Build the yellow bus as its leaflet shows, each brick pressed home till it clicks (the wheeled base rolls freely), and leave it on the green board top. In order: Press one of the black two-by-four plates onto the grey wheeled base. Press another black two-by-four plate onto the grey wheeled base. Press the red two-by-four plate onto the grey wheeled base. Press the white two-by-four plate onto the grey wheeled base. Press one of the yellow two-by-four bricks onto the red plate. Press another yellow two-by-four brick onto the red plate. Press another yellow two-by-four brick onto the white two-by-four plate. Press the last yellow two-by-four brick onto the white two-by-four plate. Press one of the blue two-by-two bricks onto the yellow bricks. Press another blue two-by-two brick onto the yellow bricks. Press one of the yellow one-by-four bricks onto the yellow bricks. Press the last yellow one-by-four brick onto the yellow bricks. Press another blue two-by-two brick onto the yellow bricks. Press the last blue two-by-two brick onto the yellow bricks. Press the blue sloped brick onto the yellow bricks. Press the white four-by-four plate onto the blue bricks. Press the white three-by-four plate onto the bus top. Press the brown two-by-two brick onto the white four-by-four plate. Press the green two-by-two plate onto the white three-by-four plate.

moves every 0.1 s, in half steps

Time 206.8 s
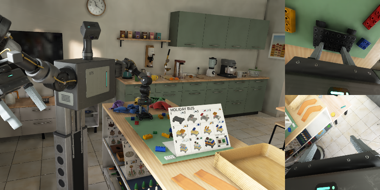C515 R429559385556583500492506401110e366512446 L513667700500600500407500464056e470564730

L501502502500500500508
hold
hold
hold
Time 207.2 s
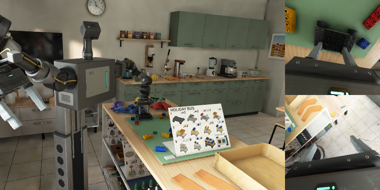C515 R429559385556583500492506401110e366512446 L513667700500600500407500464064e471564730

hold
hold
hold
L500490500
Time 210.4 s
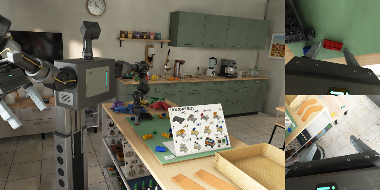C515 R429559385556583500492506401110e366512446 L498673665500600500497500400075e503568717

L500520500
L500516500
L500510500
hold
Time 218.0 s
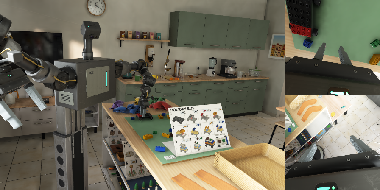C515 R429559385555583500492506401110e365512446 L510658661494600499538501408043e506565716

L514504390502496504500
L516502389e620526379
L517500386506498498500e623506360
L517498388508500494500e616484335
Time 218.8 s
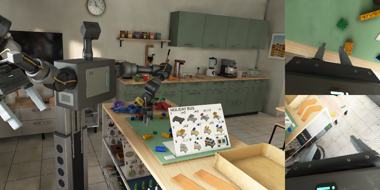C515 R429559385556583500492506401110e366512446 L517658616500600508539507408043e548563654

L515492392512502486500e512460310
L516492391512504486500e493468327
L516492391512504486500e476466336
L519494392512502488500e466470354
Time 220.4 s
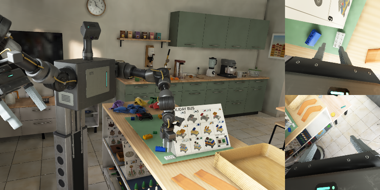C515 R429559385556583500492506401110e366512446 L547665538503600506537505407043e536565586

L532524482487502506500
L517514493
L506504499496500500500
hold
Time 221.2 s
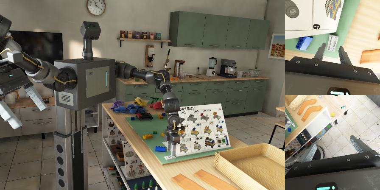C515 R429559385556583500492506401110e366512446 L551668536501600500537500407043e536568587

L498526501
L499528503
L501522502
L500516500
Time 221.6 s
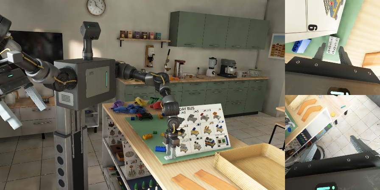C515 R429559385556583500492506401110e366512446 L551673536500600500537500407043e535572587

L500510500
hold
hold
L500500500500500500460
L500500500500500500460
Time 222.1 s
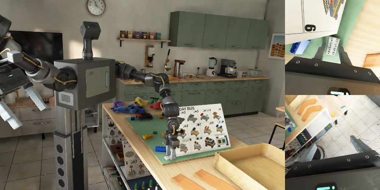C515 R429559385556583500492506401110e366512446 L551674536500600500537500407043e535573586

L500500500500500500460
L501500502500500500461
hold
hold
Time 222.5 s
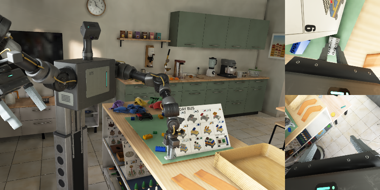C515 R429559385556583500492506401110e366512446 L551675536500600500536500407024e535573586

hold
hold
L487464501502496499500e504464500
L474430505503492497500
L457418512506488493500
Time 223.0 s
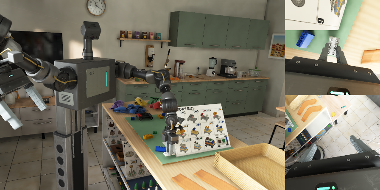C515 R430559385555583500492506401110e366512446 L548666536502600501540500408024e536567587

L441432525508484492500
L429448541509482492500
L420462558509482492500
L423476574509484496500e514474527
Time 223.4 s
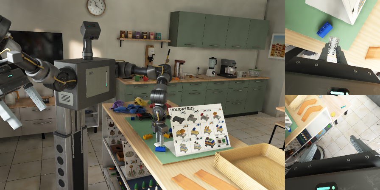C515 R429559385556583500492506401110e366512446 L533656545508599507551502414024e539558591

L434486589506486499500e514468533
L449492604503486503500e524470555
L464498613499486507500
L482500616495486509500
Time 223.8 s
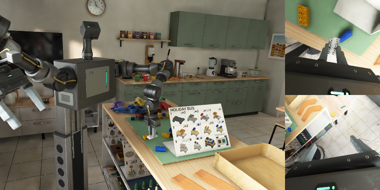C515 R429559385556583500492506401110e366512446 L523654566506600508559503419024e543553603

L492506619492484508500
L501506619492482508500
L506506621492478506500
L507504619493474505500
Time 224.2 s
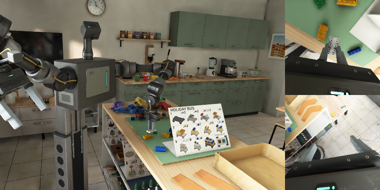C515 R429559385556583500492506401110e366512446 L524655590501600502569501428024e549555630

L505504619494470502500
L505506619496466502500
L505506619498464501500
L505506619498464501500
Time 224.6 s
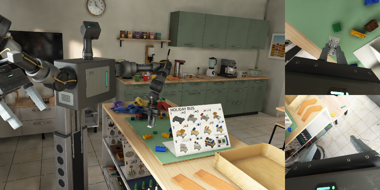C515 R429559385556583500492506401110e366512446 L525656612499600500583500444024e546558661

L504506620497464499500
L504506620497462499500
L504504620499460498500
L504504620499460498500
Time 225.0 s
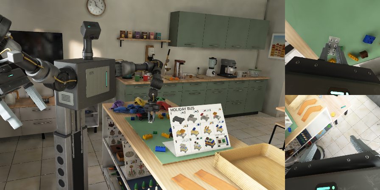C515 R429559385556583500492506401110e366512446 L526657636500600498595499468024e532561691

L504506620499460498500
L502506621500460500500
L502506621500460500500
L502506621499460498500
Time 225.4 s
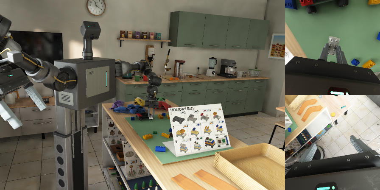C515 R429559385556583500492506401110e366512446 L526659664501600497600499499024e508565715

L502506621499460498500
L502508621500462500500
L498512618503466501500
L496512602503472503500
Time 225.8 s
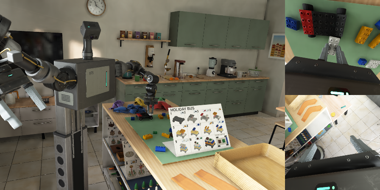C515 R429559385556583500492506401110e366512446 L526660685502600497597499522024e485567726

L496512587505478502500
L497510564505484502500
L495508545503490503500
L499504522
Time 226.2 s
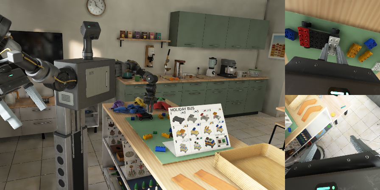C515 R429559385556583500492506401110e366512446 L525663700500600499594500535024e478567728

L499502509503498501500
hold
hold
L499506498
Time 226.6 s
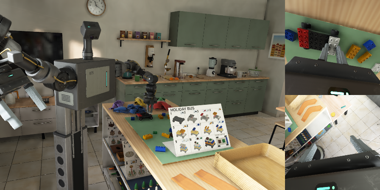C515 R429559385556583500492506401110e366512446 L525663701500600501594500535024e479567728

L500514500
L500514500e502508499
L502510499
L499506498
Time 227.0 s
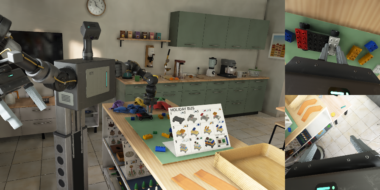C515 R429559385556583500492506401110e366512446 L525665701500600501594500535024e479568727

L497502499
L497502499
hold
L500504500
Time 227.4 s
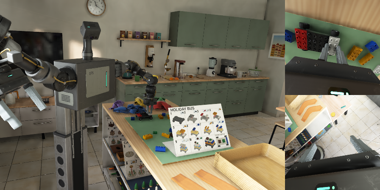C515 R429559385556583500492506401110e366512446 L525665700500600501594500535024e479568727

L502506499
hold
hold
L502508499
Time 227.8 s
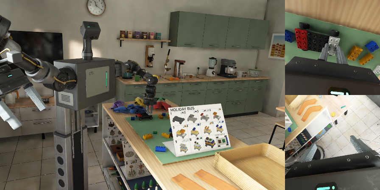C515 R429559385556583500492506401110e366512446 L525665700500600501594500535024e479568727

hold
hold
L500502500
L500498500
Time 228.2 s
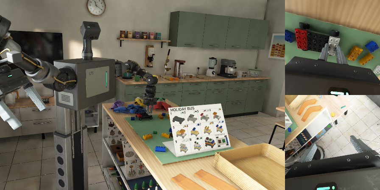C515 R429559385556583500492506401110e366512446 L525665700500600501594500535024e479568727

L502494499
L502492499
hold
hold
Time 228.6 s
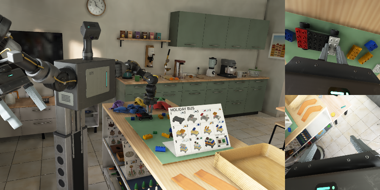C515 R429559385556583500492506401110e366512446 L525664700500600501594500535024e479568728

hold
hold
L500504500
L497506499
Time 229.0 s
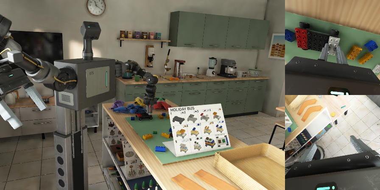C515 R429559385556583500492506401110e366512446 L525665700500600501594500535024e479568728

L497504497
L497502497
L497502499
L500504500
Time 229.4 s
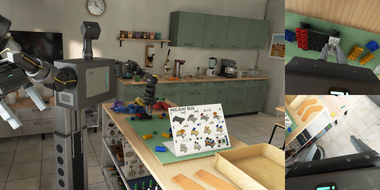C515 R429559385556583500492506401110e366512446 L524665700500600501594500535024e479568728

L501504502
L501506502
hold
hold
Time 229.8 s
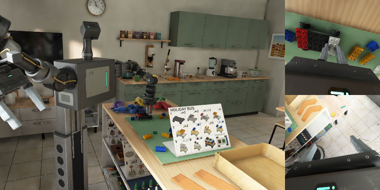C515 R429559385556583500492506401110e366512446 L524665700500600501594500535024e479568727

hold
L501502502
L501498502
L501494502
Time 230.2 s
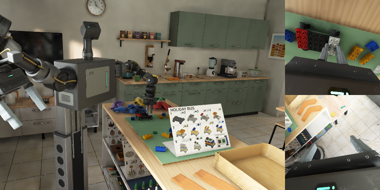C515 R429559385556583500492506401110e366512446 L525665700500600501594500535024e479568728

L500492500
hold
hold
hold
hold
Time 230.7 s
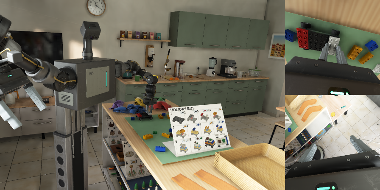C515 R429559385556583500492506401110e366512446 L524664700500600501594500535024e479568728

L501500502
L503500501
L503502501500498500500
L500506500
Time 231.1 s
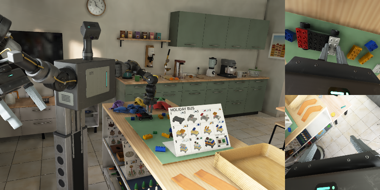C515 R429559385556583500492506401110e366512446 L525665700500600501594500535024e479568728

L497506499
hold
L497502499
hold
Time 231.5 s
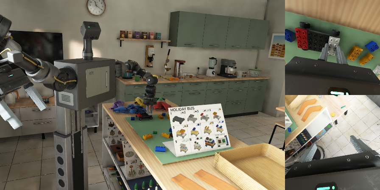C515 R429559385556583500492506401110e366512446 L525665700500600501593500536024e479568727

L500504500
L501504502
L501506502
hold
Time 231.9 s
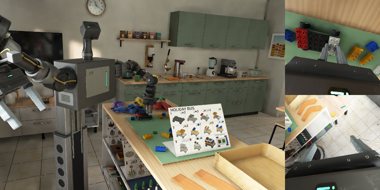C515 R429559385556583500492506401110e366512446 L524666700499600500593500536024e479567727

hold
L501504502
L501502502499500498510
L501502502499500498508
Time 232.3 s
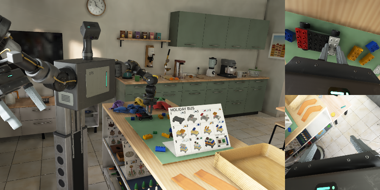C515 R429559385556583500492506401110e366512446 L524666700499600500593500536024e479568728

hold
hold
L500500500
L500492500
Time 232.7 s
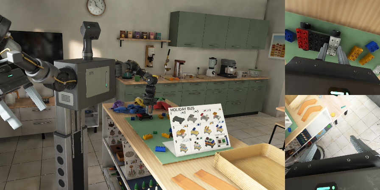C515 R429559385556583500492506401110e366512446 L524665700500600500593500536032e479568728

L500482500
hold
hold
hold
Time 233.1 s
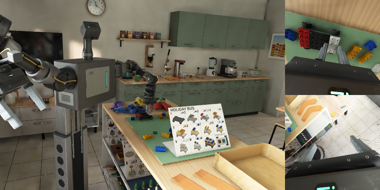C515 R429559385556583500492506401110e366512446 L524663700500600500593500536032e478567728

L500500500500500500480
hold
hold
hold
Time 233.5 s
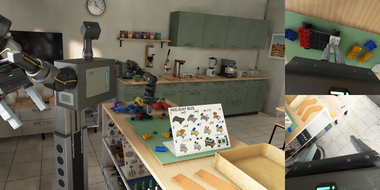C515 R429559385556583500492506401110e366512446 L524663700500600500593500536012e478567728

hold
hold
L500504500
L500512500
L500518500e506508498
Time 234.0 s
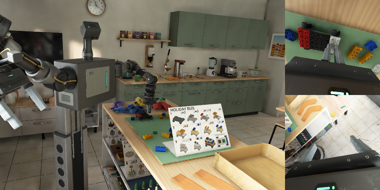C515 R429559385556583500492506401110e366512446 L524664700500600500593500536012e478567728

L501518502
L500520500
L501526502499500503500
L501526502
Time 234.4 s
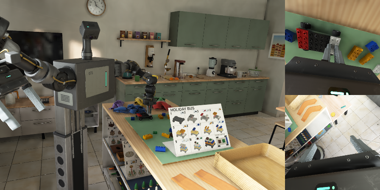C515 R428560385556583500492506401110e366512446 L524665700501600500593499536012e479568728

L501520502
L501514502
L501508502
L501504502
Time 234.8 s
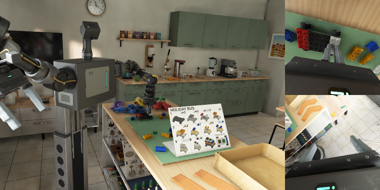C515 R429559385556583500492506401110e366512446 L524666700500600500593500536013e479568728

L498504501500500500500
hold
hold
hold
